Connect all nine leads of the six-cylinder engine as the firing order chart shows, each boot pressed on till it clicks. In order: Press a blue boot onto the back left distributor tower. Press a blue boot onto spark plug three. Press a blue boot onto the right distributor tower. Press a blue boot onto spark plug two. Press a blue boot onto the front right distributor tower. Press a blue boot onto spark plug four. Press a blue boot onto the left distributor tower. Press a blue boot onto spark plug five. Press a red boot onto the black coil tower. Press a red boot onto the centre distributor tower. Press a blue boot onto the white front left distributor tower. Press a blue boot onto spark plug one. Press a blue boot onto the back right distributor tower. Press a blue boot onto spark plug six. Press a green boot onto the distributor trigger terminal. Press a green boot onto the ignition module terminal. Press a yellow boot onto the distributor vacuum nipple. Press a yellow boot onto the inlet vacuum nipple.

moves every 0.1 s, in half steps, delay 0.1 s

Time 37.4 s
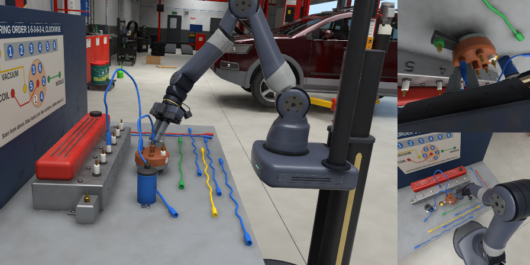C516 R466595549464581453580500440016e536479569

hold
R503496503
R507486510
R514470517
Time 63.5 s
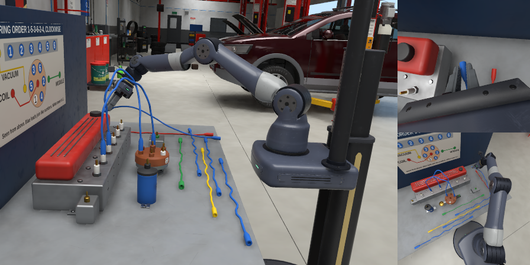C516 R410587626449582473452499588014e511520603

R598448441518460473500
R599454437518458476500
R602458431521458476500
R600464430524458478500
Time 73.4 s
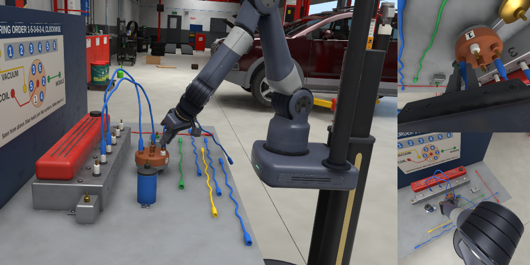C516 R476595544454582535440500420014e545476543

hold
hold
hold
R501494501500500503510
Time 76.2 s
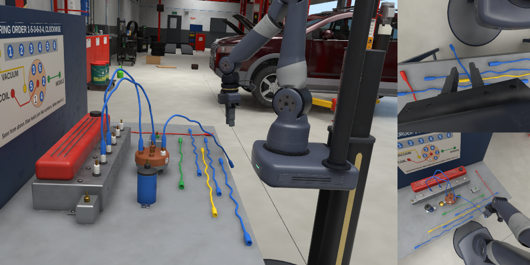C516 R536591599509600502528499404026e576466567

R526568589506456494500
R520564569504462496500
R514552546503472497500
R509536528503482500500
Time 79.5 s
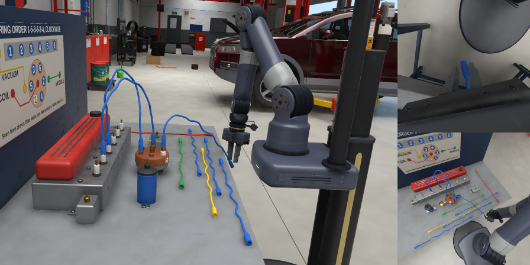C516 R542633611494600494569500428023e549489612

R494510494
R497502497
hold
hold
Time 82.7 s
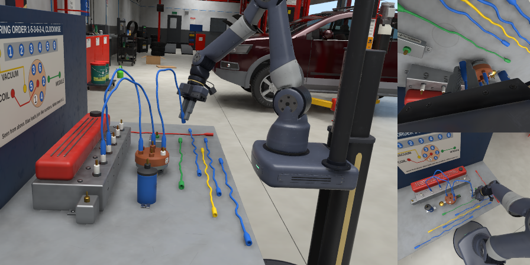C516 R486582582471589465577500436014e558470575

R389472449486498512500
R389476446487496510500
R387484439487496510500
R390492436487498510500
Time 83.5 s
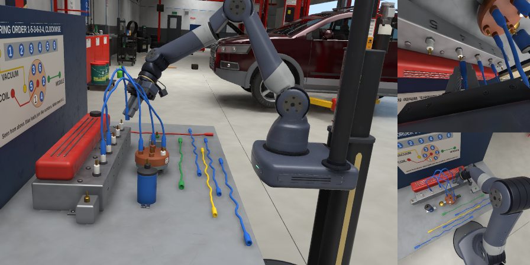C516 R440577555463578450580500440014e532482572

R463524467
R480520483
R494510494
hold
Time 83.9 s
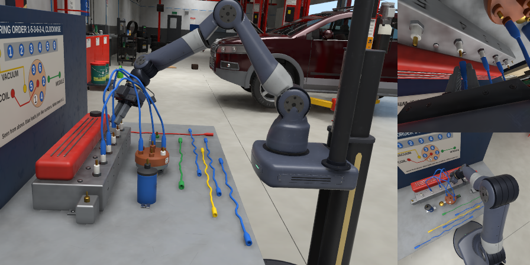C516 R432582548462577449580500440014e524488569

hold
R501498501
hold
hold
R503498503
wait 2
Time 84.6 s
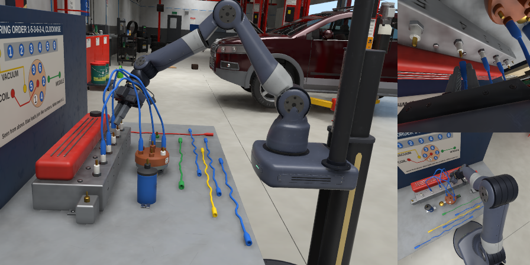C516 R432582548462577449580500440014e524488569

hold
R501502499
R501506499
R501514499
R501518501499500501500
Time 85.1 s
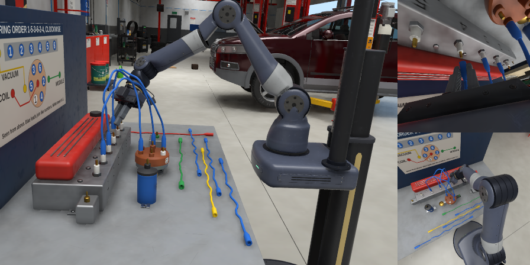C516 R432582548462577449580500440014e524488569

R501522501
R503522500
R503524500
R501526501
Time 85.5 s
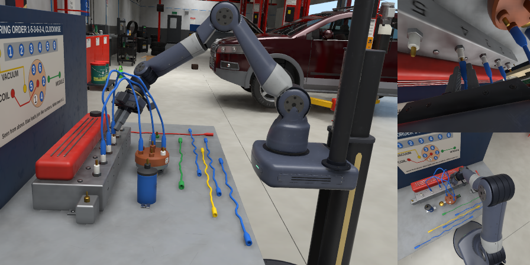C516 R432587548461576448580500440014e521491570

R501522501
R503520500
R503510500
R503504500
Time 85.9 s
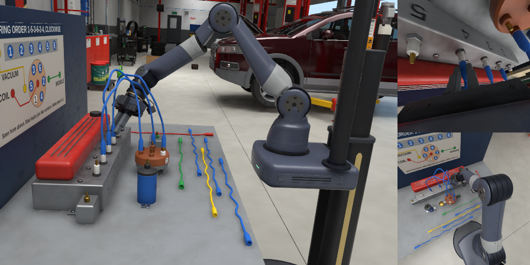C516 R432589548460575448580500440014e521491570

R501498501
R501494501
R501492501
hold
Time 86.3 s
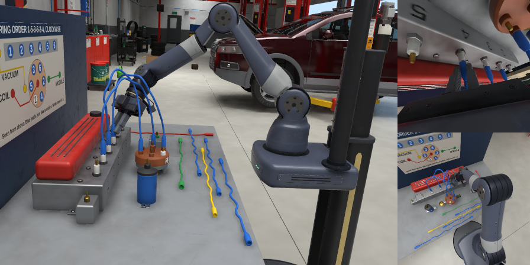C516 R432589548461576448580500440014e521491570

hold
R501492501499500501510
R501492501499500501509
hold
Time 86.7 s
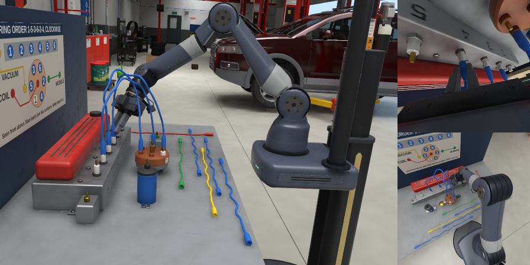C516 R432589548461576448580500440020e521491570

hold
R506496503
R510486510
R517472519500502500500
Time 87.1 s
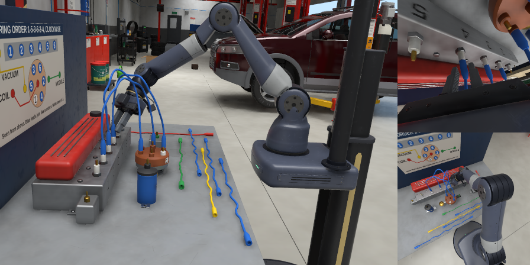C516 R433588548461576448580500440023e521491570

R529458533501504499500
R545452546506510497500
R562456557510520493500
R576468559512530487500
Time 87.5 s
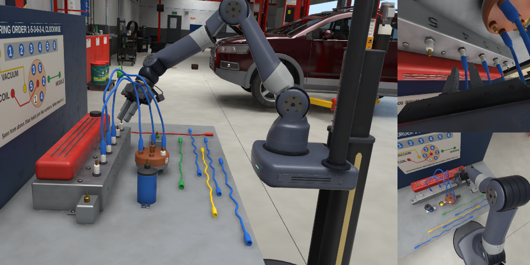C516 R440579557459578453576500435023e529484572

R585480559514538483500
R587490551517544480500
R584500539515546478500
R580506529514546477500
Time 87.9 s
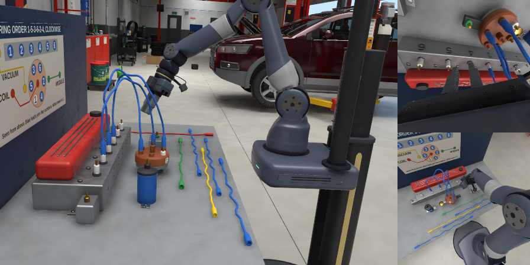C516 R460575569460588476550500413023e550472569

R575512520512546476500
R569516508509544473500
R568518501508546472500
R562520496505546472500
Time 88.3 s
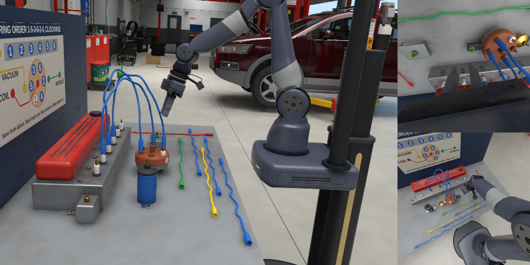C516 R474578572470595493522500402023e556470566

R558522489502544472500
R553522485499544472500
R549524481497542472500
R545524479495542470500
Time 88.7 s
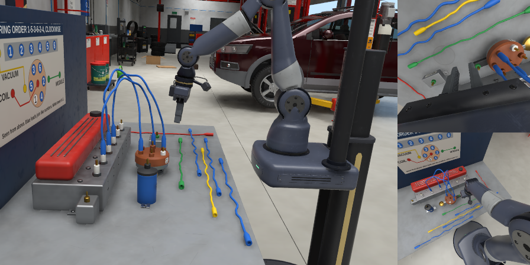C516 R486583569490600501488500401023e557469564

R541522478492544470500
R536522477491544472500
R535522475488542472500
R531520474484540473500
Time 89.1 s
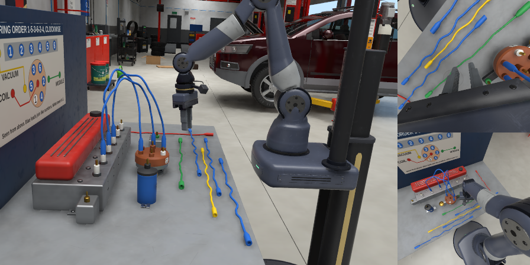C516 R495588564512599495457500410023e550471564

R526520475483542475500
R524520475481542476500
R522520477478542476500
R519520477476540479500
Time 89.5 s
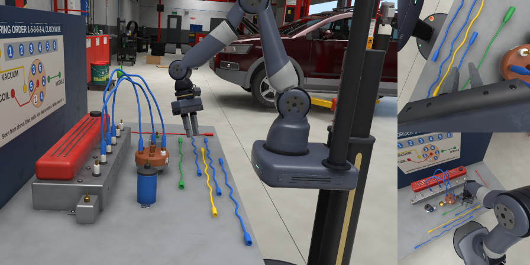C516 R500593559526593475430500428023e543475566

R517520477476540482500
R515522478474540484500
R514524477471542484500
R509524479470540488500
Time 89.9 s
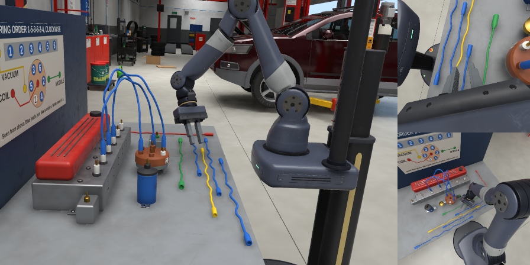C516 R504598554527582450412500453023e536479572

R509526479469540489500
R510526481470538491500
R508528483472536495500
R505522486477528498500
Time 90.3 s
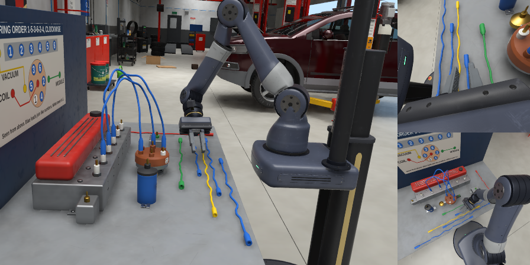C516 R506605549512564424401500485023e527488583

R504516490484520499500
R503508494492510500500
R501502499497504500500
hold
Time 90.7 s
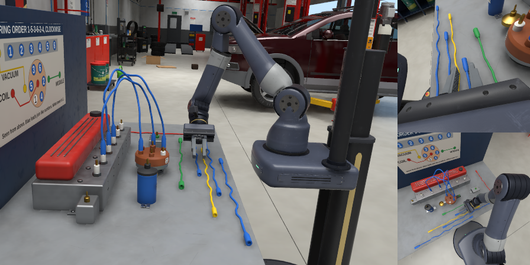C516 R506607547505557418400500494023e525492587

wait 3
R501500499
hold
hold
R503500500
hold
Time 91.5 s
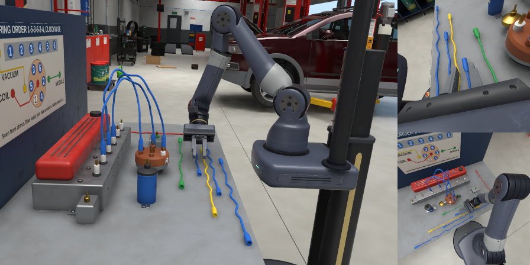C516 R506607547504558418400500494023e525492587

R501502499
R500506492
R502512483
R504524470500498500500
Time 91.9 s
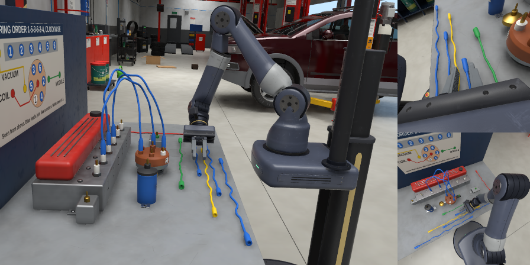C516 R506608546504558418400500495023e524492586

R502532463
R502534466
R502528477
R501520490
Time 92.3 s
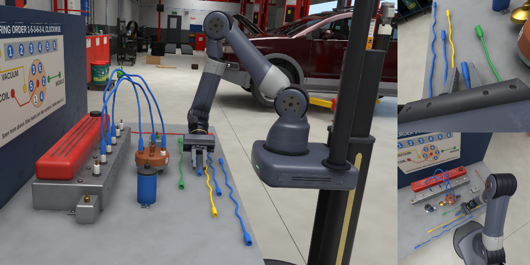C516 R507615539505558418400500494023e518497583

R501512496
R501506499
hold
R503502500500500500477
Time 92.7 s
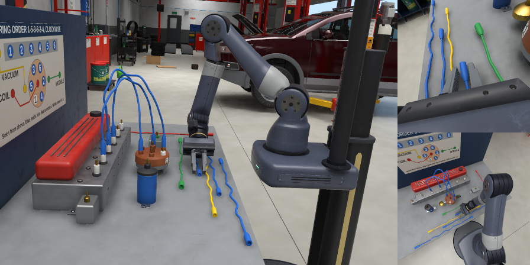C516 R507617538505557418400500494023e516500582

hold
hold
hold
hold
hold
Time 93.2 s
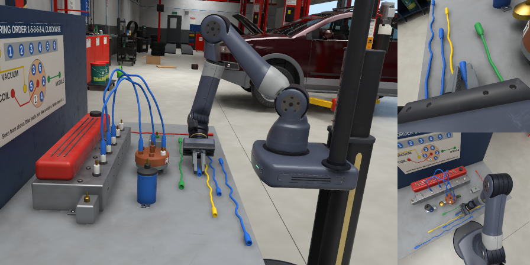C516 R507618538505557418400500494014e515500582

R501492499
R501482499503498500500
R501468499510496501500
R498458496517494502500
R497452492528490502500
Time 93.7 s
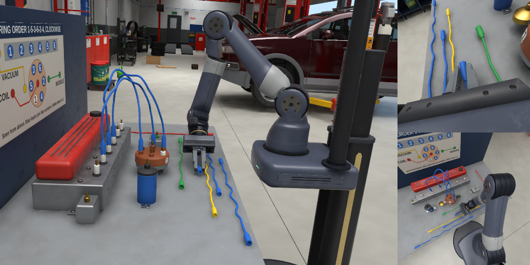C516 R507614537506560420400500492014e519495580

R497450489538486503500
R493452487544484506500
R488456486547484509500
R484460485545484510500
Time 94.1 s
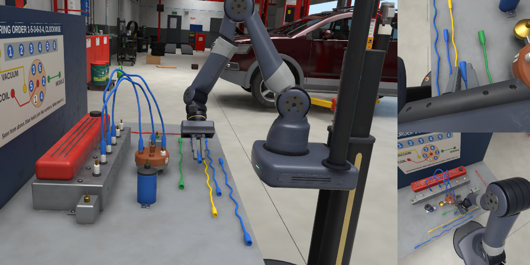C516 R505603535511579440401500483014e535480567

R480460483545484510500
R476462482544484512500
R471462484543484513500
R466464484544482515500
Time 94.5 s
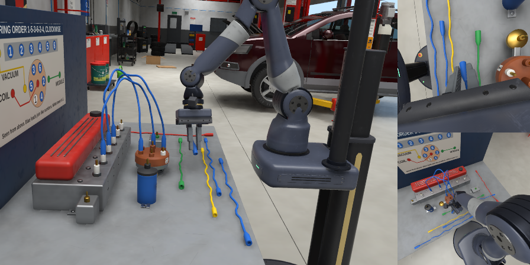C516 R501594531508596472404500471014e549472556

R460466484543482516500
R453470483541480518500
R447472486541478520500
R442476491540478522500
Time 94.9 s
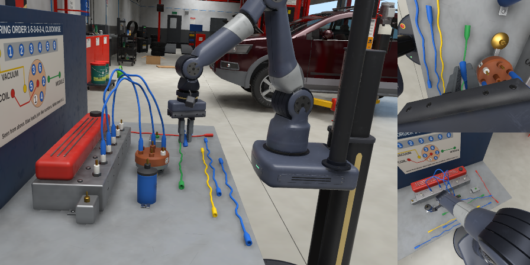C516 R492587526498600505410500457014e552472548

R436480494539478523500
R434492500536476523500
R432502507534474525500
R445512514526478522500
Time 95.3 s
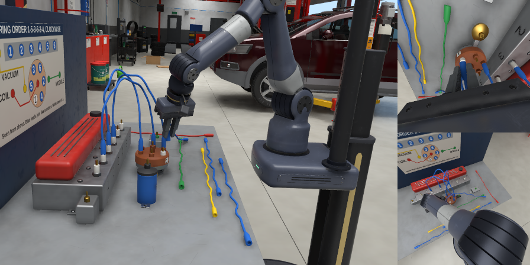C516 R478583524478592532418500442014e548475540

R456518516519482518500
R472518515512490511500
R489514509506496506500
R497506506
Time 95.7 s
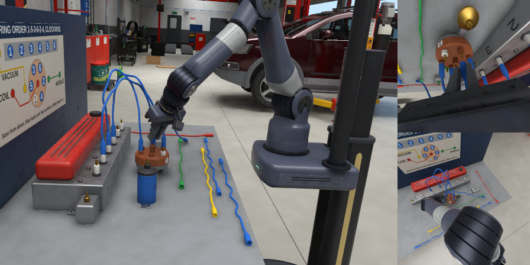C516 R468586527461582541426500432014e543479535

hold
R503500503
hold
hold
